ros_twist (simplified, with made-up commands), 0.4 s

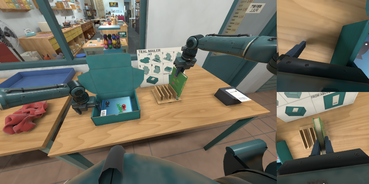R 590 -385 176, 22 0 -98, 0 -100 0, 15. L 522 209 18, 14 4 -99, -1 -100 -4, 109. Base. Head -11 41. Camera 111 -17 492, 74 -15 -66, -20 -98 0

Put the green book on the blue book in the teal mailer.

right_twist: {linear: {x: -0.002, y: 0.002, z: 0.125}, angular: {x: 0.00, y: 0.00, z: 0.00}}
right_gripper: {position: 0.000}
left_twist: {linear: {x: 0.000, y: 0.000, z: 0.000}, angular: {x: 0.00, y: 0.00, z: 0.00}}
left_gripper: {position: 0.110}
cmd_vel: {linear: {x: 0.000, y: 0.000}, angular: {z: 0.000}}
head: {pan: 0.00, tilt: 0.00}
